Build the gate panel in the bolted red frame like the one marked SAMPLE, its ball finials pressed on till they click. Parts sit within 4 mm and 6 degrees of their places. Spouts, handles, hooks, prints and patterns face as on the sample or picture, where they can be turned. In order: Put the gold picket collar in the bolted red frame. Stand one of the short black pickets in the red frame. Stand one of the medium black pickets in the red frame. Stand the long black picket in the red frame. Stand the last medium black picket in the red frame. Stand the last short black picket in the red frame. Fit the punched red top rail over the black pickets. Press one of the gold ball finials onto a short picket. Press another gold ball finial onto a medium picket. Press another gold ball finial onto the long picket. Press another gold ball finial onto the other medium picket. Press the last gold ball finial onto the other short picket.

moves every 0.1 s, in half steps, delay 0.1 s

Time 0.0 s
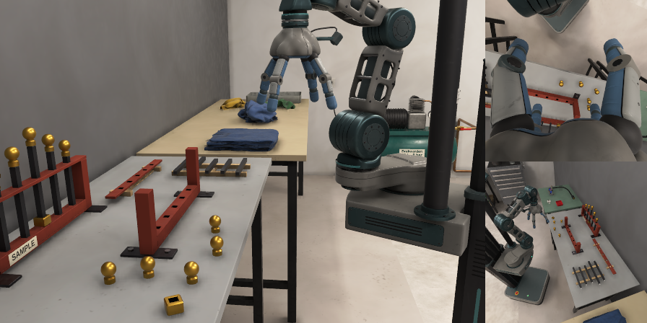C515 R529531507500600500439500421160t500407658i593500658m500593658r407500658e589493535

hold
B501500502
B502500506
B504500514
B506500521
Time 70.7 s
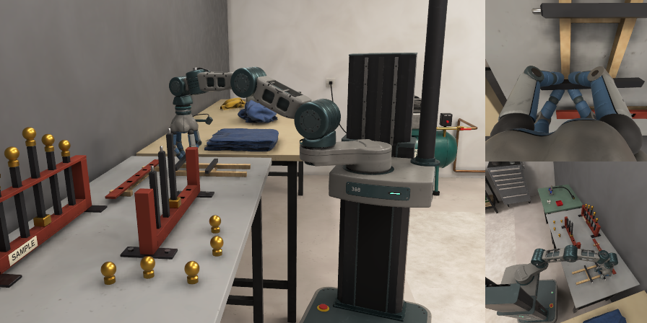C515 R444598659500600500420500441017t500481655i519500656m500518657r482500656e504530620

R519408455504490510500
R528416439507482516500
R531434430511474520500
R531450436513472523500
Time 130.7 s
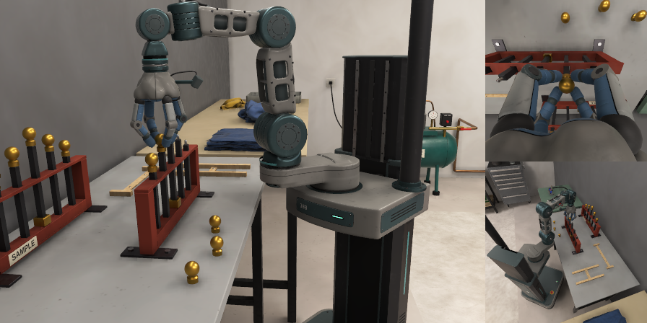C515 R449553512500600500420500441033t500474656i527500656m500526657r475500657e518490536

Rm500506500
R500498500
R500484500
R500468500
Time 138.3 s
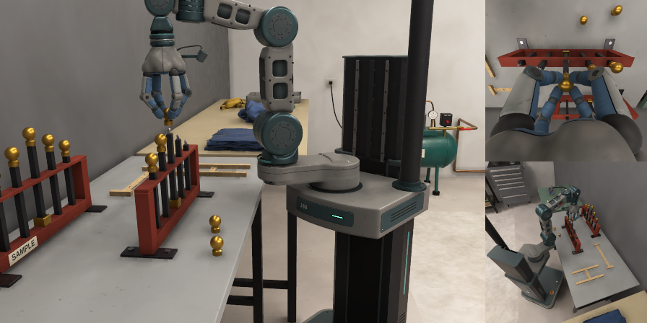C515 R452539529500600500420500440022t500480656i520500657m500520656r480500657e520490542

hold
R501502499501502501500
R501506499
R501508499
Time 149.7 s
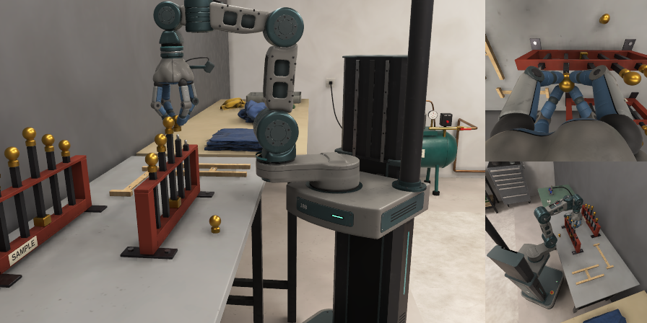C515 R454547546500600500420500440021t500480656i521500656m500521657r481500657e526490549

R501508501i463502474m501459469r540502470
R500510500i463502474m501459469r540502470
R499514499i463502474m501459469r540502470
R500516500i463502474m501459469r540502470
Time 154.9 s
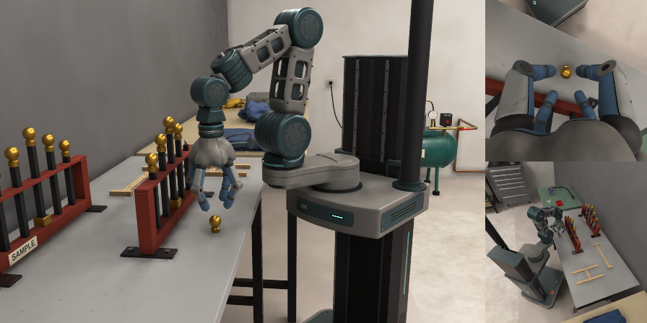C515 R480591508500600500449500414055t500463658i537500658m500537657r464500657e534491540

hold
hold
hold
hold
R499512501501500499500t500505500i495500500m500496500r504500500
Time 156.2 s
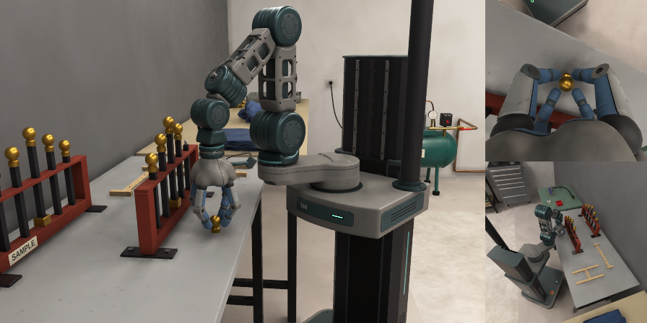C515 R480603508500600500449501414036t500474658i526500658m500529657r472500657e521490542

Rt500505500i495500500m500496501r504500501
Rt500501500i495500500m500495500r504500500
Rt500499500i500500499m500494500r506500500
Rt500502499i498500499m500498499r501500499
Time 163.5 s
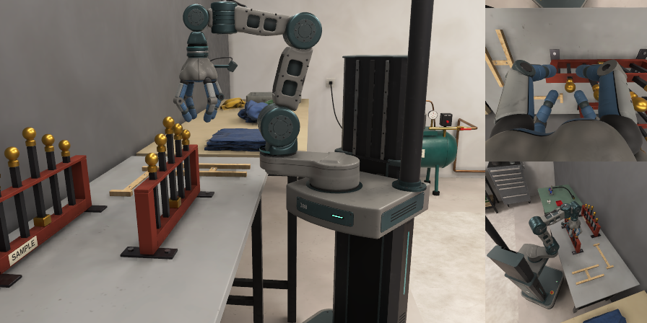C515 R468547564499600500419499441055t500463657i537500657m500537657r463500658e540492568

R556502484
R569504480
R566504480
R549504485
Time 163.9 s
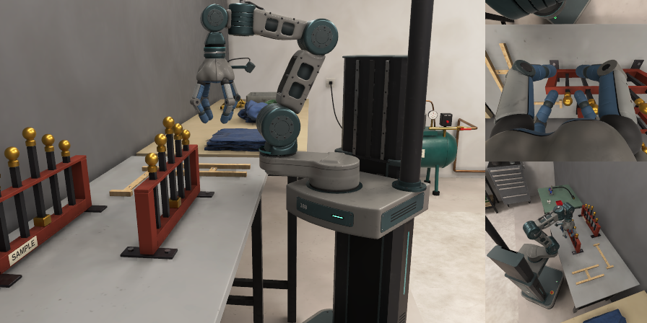C515 R482548560498600500419499441055t500463657i537500657m500537657r463500658e551496570

R526504492
R510502496
hold
hold
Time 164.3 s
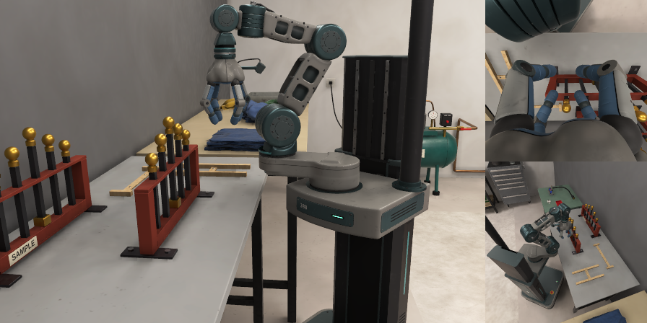C515 R487549559499600500419499441055t500463657i537500657m500537657r463500658e557500572

hold
hold
hold
hold
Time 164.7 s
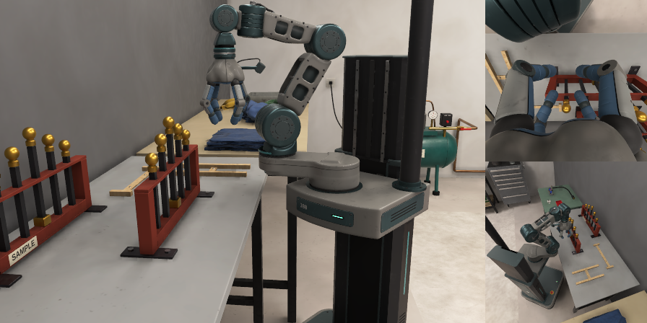C515 R487549559499600500419499441055t500463657i537500657m500537657r463500658e557500572

hold
hold
hold
hold
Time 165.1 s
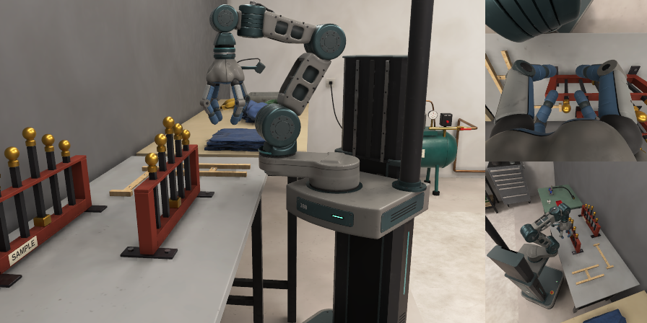C515 R487549559499600500419499441055t500463657i537500657m500537657r463500658e557500572

done
